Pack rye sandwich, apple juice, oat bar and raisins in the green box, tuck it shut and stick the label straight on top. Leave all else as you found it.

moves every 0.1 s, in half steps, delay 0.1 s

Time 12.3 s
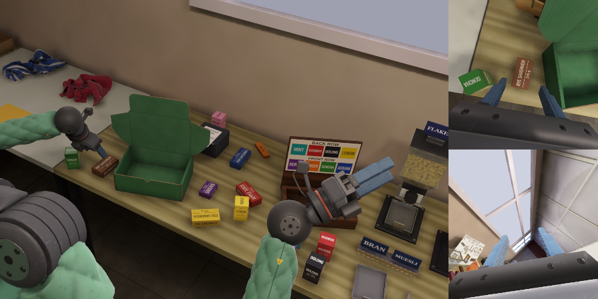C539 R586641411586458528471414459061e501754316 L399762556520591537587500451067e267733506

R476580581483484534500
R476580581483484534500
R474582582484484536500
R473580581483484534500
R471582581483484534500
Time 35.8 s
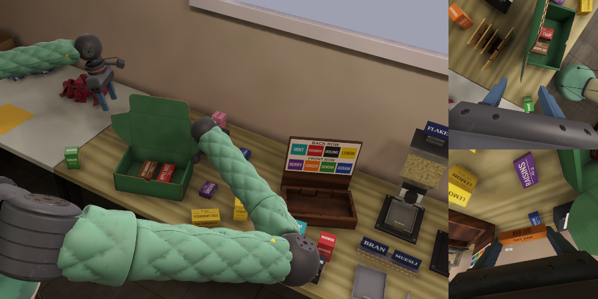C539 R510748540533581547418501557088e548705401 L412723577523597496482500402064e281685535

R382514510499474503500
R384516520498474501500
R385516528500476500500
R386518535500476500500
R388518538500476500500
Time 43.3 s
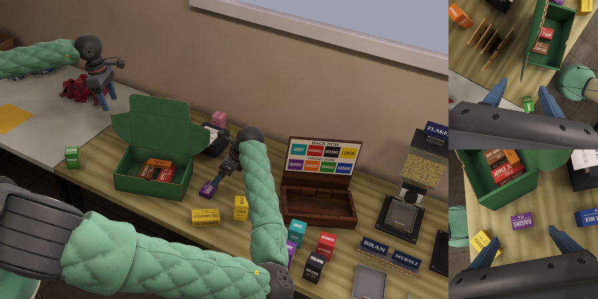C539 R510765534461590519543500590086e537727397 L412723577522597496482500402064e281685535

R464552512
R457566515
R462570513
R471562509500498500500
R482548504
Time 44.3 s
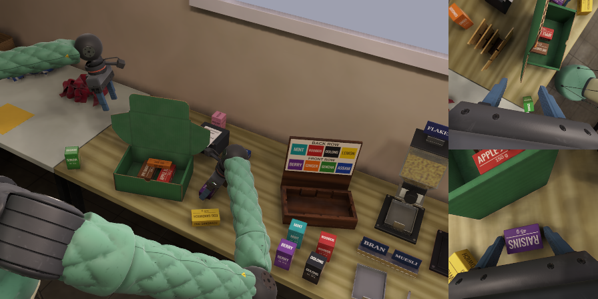C539 R500786538460590518542500591082e529736401 L412723577522597496482500402064e281685535

R499496498502500499480
hold
hold
hold
R499492498
R499472498500500500496
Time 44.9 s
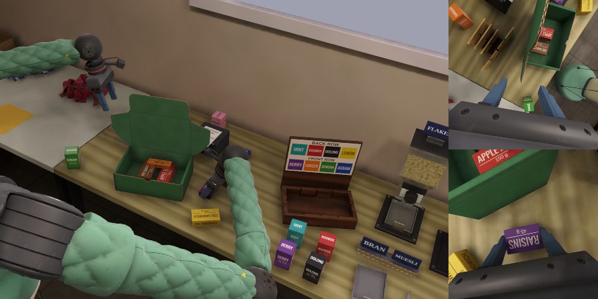C539 R500786538460590519542500591065e529736401 L412723577522597496482500402064e281685535

R497446499
R497416499500502500500
R493396499500504500500
R478396501500514500500
R462408504500526500500
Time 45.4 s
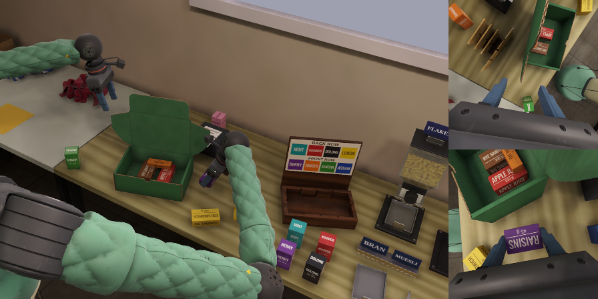C539 R499766538462590521546499589065e533731401 L412723577522597496482500402064e281685535

R450438505500534500500
R446460507500538500500
R446482507501538502500
R448490506501538502500
R447496504500538500500
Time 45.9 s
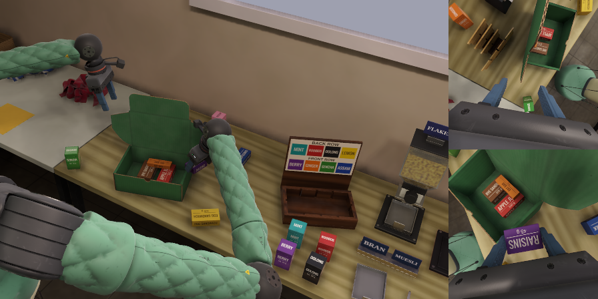C539 R486758540470590532573500569065e531734402 L412723577522597496482500402064e281685535

R445498505500540500500
R445498505500540500500
R445498505500540500500
R445496505500538500500
R448496506500538500500
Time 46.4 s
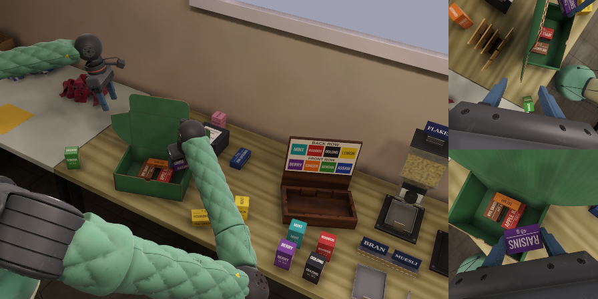C539 R473758542482590540592500540065e524742405 L412723577522597496482500402064e281685535

R447498504500540500500
R447498504500540500500
R448498502500538500500
R451498503500538500500
R448498502500538500500
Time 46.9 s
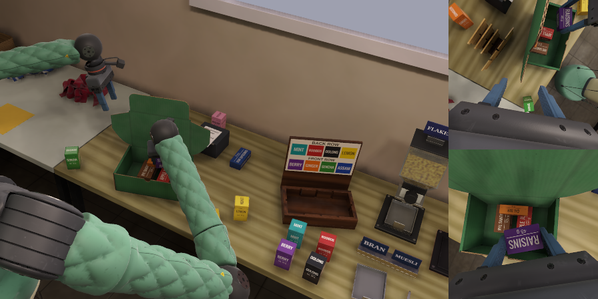C539 R460758543497590544600500505065e512750411 L411723577523597496482500402064e282685535

R451496503502536499500
R461496500501530497500
R471498500500522500500
R484498499500512500500
R495498498500504500500
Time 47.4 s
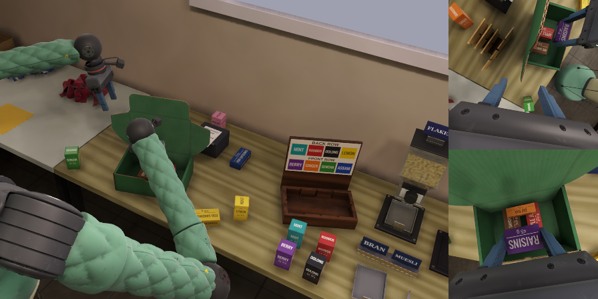C539 R451758544508590543598500482065e502755417 L411723577523597496482500402064e282685535

hold
hold
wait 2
R502498499
hold
hold
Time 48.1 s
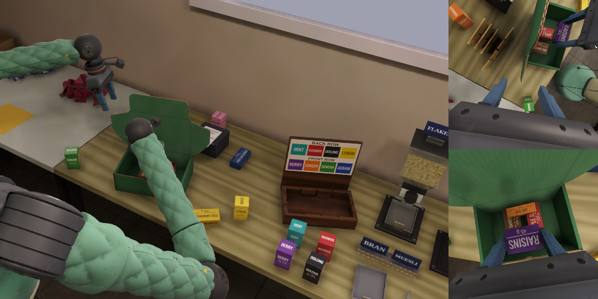C539 R451758544508590543598500482065e502755417 L411723577523597496482500402064e281685535

R501498497
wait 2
R502510508
R505526520
R506546532
R506558537
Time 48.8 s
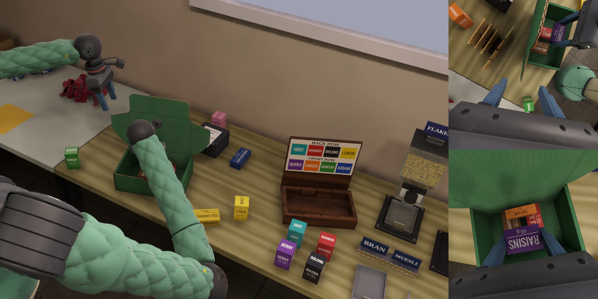C539 R452764548508590543598500482065e501756418 L411723577523597496482500402064e282685535

R506564528
R503560516
R501546506
R500528500
R501510497
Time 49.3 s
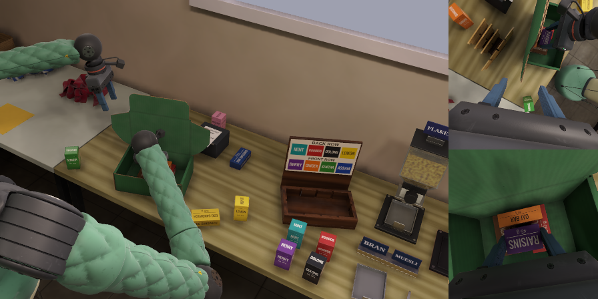C539 R453778553508590543598500482065e498759416 L411723577523597496482500402064e281685535

hold
hold
R499498498500500500513
hold
hold
hold
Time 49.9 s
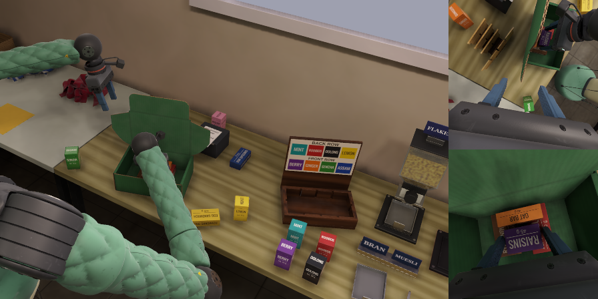C539 R453778553508590543598500482078e497759416 L411723577523597496482500402064e281685535

R501492497
R499472489
R498448481
R505420472500496500500
R516404464500488500500
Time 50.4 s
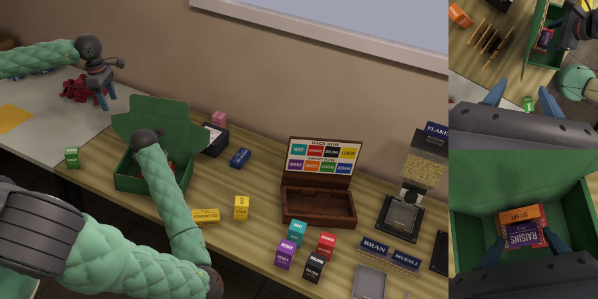C539 R453769550508590543599500483078e500757416 L411723577523597496482500402064e281685535

R541412464501476502500
R562430467502466504500
R573454473503460503500
R575466477503458501500
R574476479503460501500
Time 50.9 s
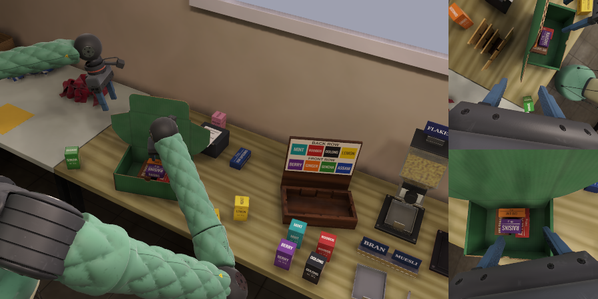C539 R468753542493589545599501512078e517747407 L411723577523597496482500402064e281685535

R573476482503460503500
R573476482503460503500
R569474484503460503500
R565472488503460501500
R561472494503458501500
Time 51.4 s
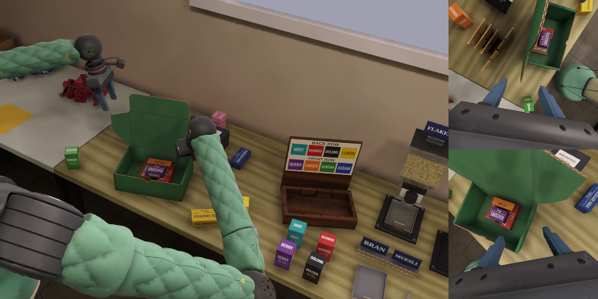C539 R486748538476587542589502546078e531736398 L412723577523597496482500402064e281685535

R555470501503458501500
R552470507503460503500
R543468513503460503500
R542466520503460501500
R536464525503460501500
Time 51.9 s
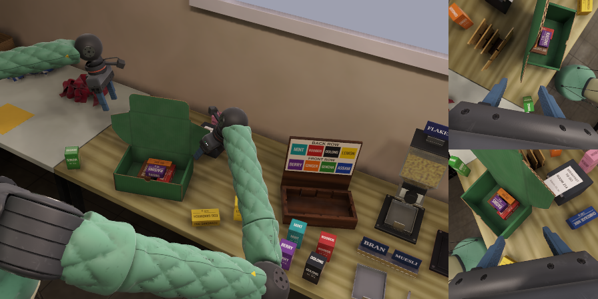C539 R500741541460586533566502575078e536727402 L412723577522597496482500402064e281685535

R532464532503460501500
R526462539503458501500
R520462544503460501500
R514460551503462501500
R512460554503462501500
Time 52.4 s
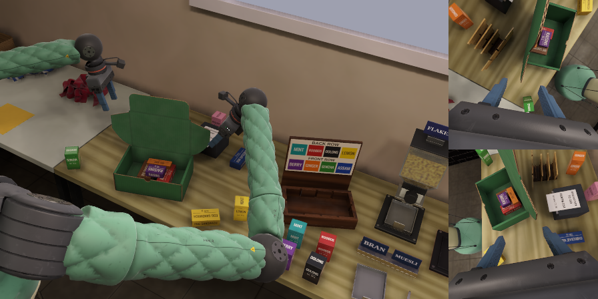C539 R507732551449584518535501593078e534720419 L412723577522597496482500402064e281685535

R506466548503468501500
R503474536503478501500
R499484518502488499500
R499492503
hold
